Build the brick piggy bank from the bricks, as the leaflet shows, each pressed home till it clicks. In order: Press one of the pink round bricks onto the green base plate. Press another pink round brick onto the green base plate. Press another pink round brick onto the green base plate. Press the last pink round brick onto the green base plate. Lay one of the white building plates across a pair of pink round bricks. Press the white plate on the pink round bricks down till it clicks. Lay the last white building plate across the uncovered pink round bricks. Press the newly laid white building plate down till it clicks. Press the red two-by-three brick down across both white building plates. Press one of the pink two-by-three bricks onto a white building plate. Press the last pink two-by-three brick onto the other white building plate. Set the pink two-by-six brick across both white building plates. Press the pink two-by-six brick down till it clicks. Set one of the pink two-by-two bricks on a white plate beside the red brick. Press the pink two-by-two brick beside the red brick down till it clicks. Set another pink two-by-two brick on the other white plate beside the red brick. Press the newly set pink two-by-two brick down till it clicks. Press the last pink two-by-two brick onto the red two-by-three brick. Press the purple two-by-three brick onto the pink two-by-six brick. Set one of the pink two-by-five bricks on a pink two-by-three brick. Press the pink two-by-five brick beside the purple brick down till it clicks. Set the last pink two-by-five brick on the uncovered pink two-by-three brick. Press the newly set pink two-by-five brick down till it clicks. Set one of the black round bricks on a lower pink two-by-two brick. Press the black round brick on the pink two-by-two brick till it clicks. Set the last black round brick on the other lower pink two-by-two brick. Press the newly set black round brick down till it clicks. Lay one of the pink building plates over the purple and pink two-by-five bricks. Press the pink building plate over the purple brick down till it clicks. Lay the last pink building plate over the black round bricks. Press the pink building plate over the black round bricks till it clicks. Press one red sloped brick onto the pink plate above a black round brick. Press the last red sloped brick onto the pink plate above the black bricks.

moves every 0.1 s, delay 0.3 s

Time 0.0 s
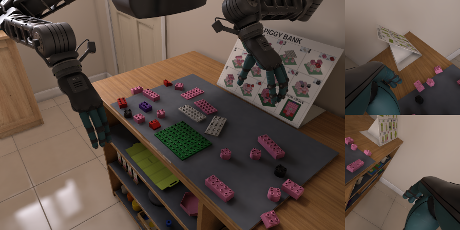C535 R449599378500600500561499421096t515488623i521606624m504606625r487607622e372554463 L553590407500600501439499579096t515512623i521394624m504394625r487393622e605552488

hold
R500498500 L500498500
R500493500e500494500 L500494500e500493500
R500487500e500486500 L500487500e500486500
R500482500e500481500 L500481500e500481500
R500478500e500480500 L500477500e500480500
R500474500e500479499 L500474500e500478499
R500476500e500479500 L500477500e500478499
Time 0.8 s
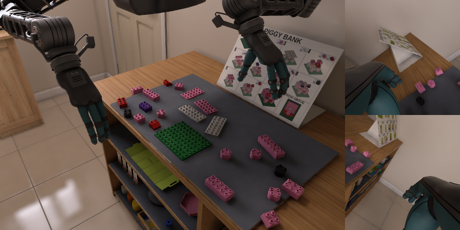C535 R449593378500600499561499421096t515488623i521606624m504606625r487607622e372549463 L553584407500600501439499579096t515512623i521394624m504394625r487393622e605547488

R500479500e500479500 L500479500e500479500
R500480500e500479500 L500480500e500480500
R500480500e500480500 L500480500e500480500
R500481500e500480500 L500481500e500481500
R500481500e500481500 L500481500e500481500
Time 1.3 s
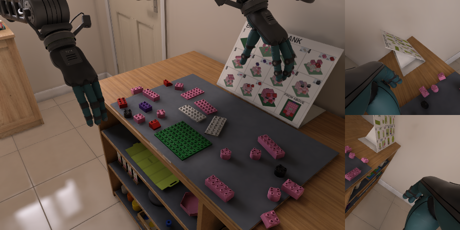C535 R449580378500600500561499421096t515488623i521606624m504606625r487607622e372538463 L553572407500600501439499579096t515512623i521394624m504394625r487393622e605535488

R500481500e500481500 L500481500e500481500
R500480500e500481500 L500480500e500480500
R500481500e500481500 L500481500e500481500
R500482500e500481500 L500482500e500481500
R500482500e500481500 L500482500e500481500
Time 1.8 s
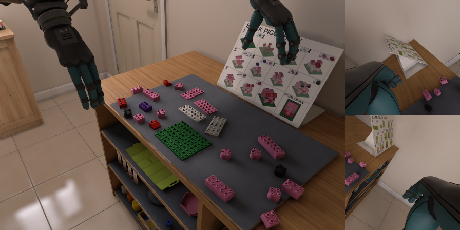C535 R449570378500600500561499421096t515488623i521606624m504606625r487607622e372527463 L553561407500600501439499579096t515512623i521394624m504394625r487393622e606524488

R500482500e500481500 L501482500e500481501
R500484500e500481500 L501484500e500482501
R500489500e501483501 L500489500e499485501
R500495500 L500495500
hold
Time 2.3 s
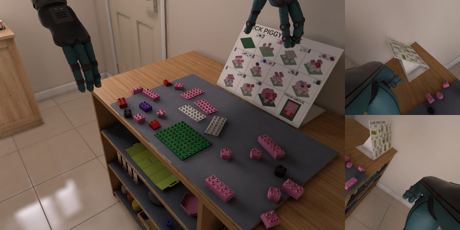C535 R449560378500600499561499421096t515488623i521606624m504606625r487607622e372516463 L553551407500600501439499579096t515512623i521394624m504394625r487393622e606514488

L500500500
hold
hold
hold
B508500500
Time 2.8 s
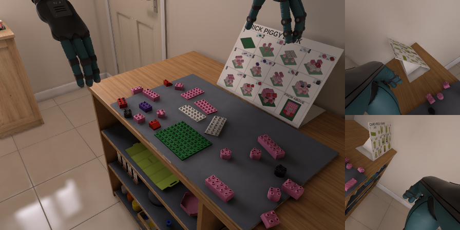C535 R449559378500600499561499421096t515488623i521606624m504606625r487607622e372514463 L553550407500600501439499579096t515512623i521394624m504394625r487393622e605512488

B521500500
B537500500
B549500500
B555500500
B554500500
B548500500
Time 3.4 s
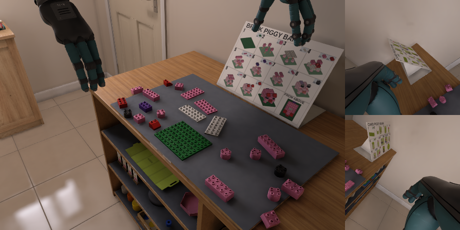C535 R456559370500600500561499421096t515488623i521606624m504606625r487607622e380514452 L559550399500600501439499579096t515512623i521394624m504394625r487393622e614512477

B538500500
B523500500
hold
hold
hold
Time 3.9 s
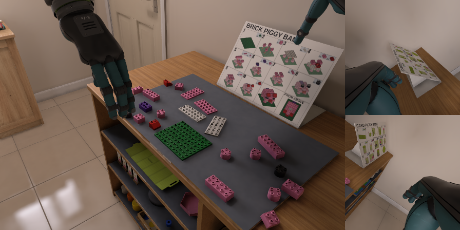C535 R472558349500600499561499421096t515488623i521606624m504606625r487607622e395514433 L576550378500600501439499579096t515512623i521394624m504394625r487393622e628512458

hold
hold
hold
hold
Rr500497501
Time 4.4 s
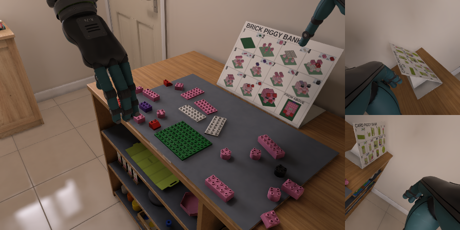C535 R472559349500600500561499421096t515488623i521606624m504606625r487607622e394514434 L576550378500600501439499579096t515512623i521394624m504394625r487393622e628512459

Ri501500500m501500500r500476499
Ri502500500m502500500r501442481
Ri502500500r502441455
Rr503465450
hold
Rr501500487
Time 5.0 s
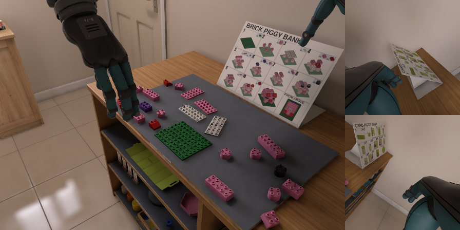C535 R472559349500600500561499421096t515488623i523605624m505606625r488560612e395514433 L576550378500600501439499579096t515512623i521394624m504394625r487393622e628512459

Rr500500495
R500505500500498500500t500508501i500489501m500492500e502503501
R501518502500493500500t500512501i500485501m500488500e507513505
R505533505500488500500t500514501i501487500m500488500e513524509
R512545510500483500500t500512500i501489500m500488500e521534513
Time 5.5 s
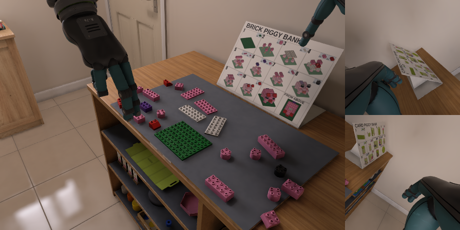C535 R472559349500600499562499421096t515488623i523605624m506606625r490540567e395515434 L576550378500600501439499579096t515512623i521394624m504394625r487393622e628512459

R520550515500480500500t500511500i500495500m500488500e524535512
R528549522500478499500t500506500i500495500m501495500e515522502
R532545527500478500500t500501500i500499500e505509492
R535540530500478500500t500508500i500495500m500497500r500500498e502506485
R539536533500478499500t500502500i500499500m500499500r500500499
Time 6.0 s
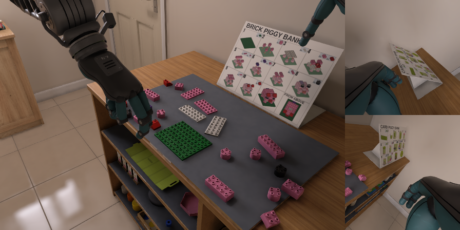C535 R479580354500600500581500442062t515508624i524586625m506586625r490540566e404529438 L576550378500600501439499579096t515512623i521394624m504394625r487393622e628512459

R541533535500478499500t500510499i499495499m500494499r500501498
R541530535500477500500t500497500i500501500m500499500r500500501
R543528536500477500500r500500501e516519478
R543527536500478500500e522523482
R544526538501478499500t500498500m500501500e526524483
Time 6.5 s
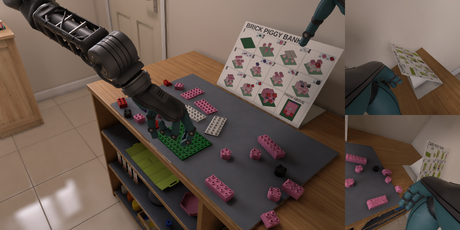C535 R499601372500600500598500481050t515516624i523580625m506582625r490540565e407535427 L576550378500600501439499579096t515512623i521394624m504394625r487393622e628512459

R544525537501478499500e530525484
R543527536501478500500e535525486
R542528535500478500500e538524488
R536528531500480499500e536520491
R528528524500484499500
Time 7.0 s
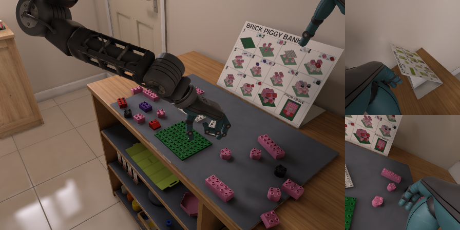C535 R520615390500600500598500519058t515510624i524583625m506583625r490540566e419545420 L576550378500600501439499579096t515512623i521394624m504394625r487393622e628512459

R517526515501491500500
R509521508
R503511503
R500503501
hold
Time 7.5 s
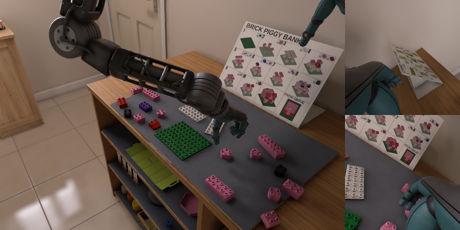C535 R538631405500600500587500549058t515510624i524583625m506583625r490540566e438556416 L576550378500600501439499579096t515512623i521394624m504394625r487393622e628512459

hold
R499503497t500505500i500495500m500495500
R498506494
R498510494t500505500m500495500
R499513497t500508499i500496499m500496499r500500499
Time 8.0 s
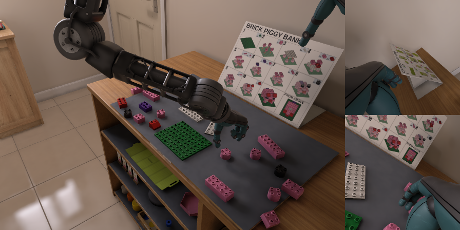C535 R538633405500600500587500549057t515510624i524583625m506583625r490540566e438556416 L576550378500600501439499579096t515512623i521394624m504394625r487393622e628512459

R500517500t500501500i500499500m500499500r500500501
R500518500t500507499i500496500m500496499r500500499
R500514500t500498500i500501500m500501500r500500501
R500508500i500501500
Rm500502501
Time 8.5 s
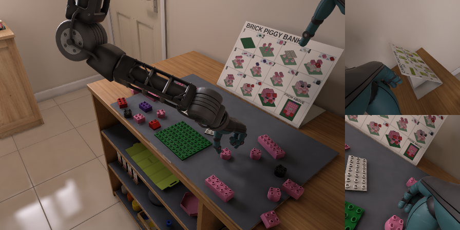C535 R537640404500600501587500549043t515518624i524577625m506577625r490540566e441557415 L576550378500600501439499579096t515512623i521394624m504394625r487393622e628512459

hold
hold
Rt500505500i500495500m500495500
hold
Ri500495500m500495500
Rt500504500i500496500m500495500
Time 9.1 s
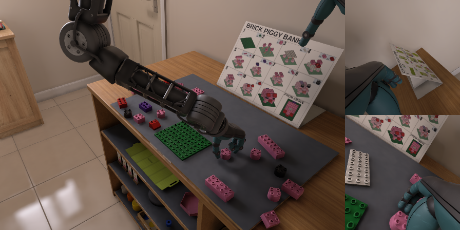C535 R537643403500600500587500549043t515518624i524576625m506576626r490540567e442557415 L576550378500600501439499579096t515512623i521394624m504394625r487393622e628512459

Ri500496500m500495500
Rt500503500i500496500m500495500
Rt500503500i500496500m500495500
Rt500504500i500496500m500497500
Rt500499500i500496500m500500499
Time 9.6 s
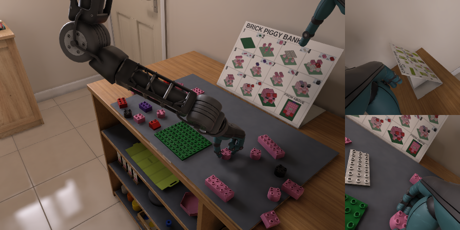C535 R537643403500600500587500549029t515524624i524568625m506568626r490540567e441557415 L576550378500600501439499579096t515512623i521394624m504394625r487393622e628512459

Rt500503500i500499500m500497499r500500499
Rt501511498i499496499m500493498r500500498
Rt501516496i499495498m500492497r500500497
R500499500r500500497
R500495500t501515496i499493498m499491497r500500497
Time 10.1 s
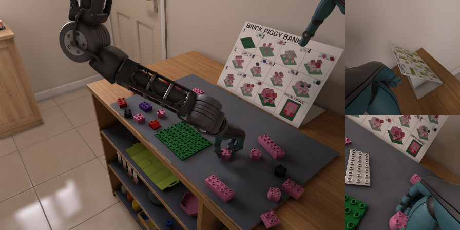C535 R537643403500600500587500549026t515524625i524565625m506566626r490540566e441557415 L576550378500600501439499579096t515512623i521394624m504394625r487393622e628512459

R497489502r500500497
R491484506500498500500t501515496r500500497
R482485514500496500500r500500497
R472491523500494500500r500501497e473489508
R466497527500494500500r500501497e471487510
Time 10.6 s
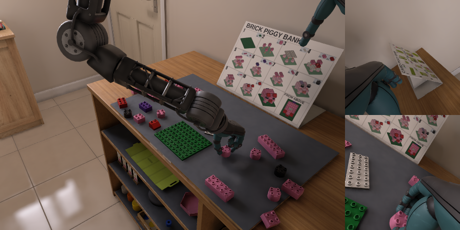C535 R536639405500600500587500550024t516526624i524565625m506566625r490540561e438556415 L576550378500600501439499579096t515512623i521394624m504394625r487393622e628512459

R468499525500494500500
R475502519500495500500
R483506514500497500500t500516496r500501499
R490506509500498500500
R495504504
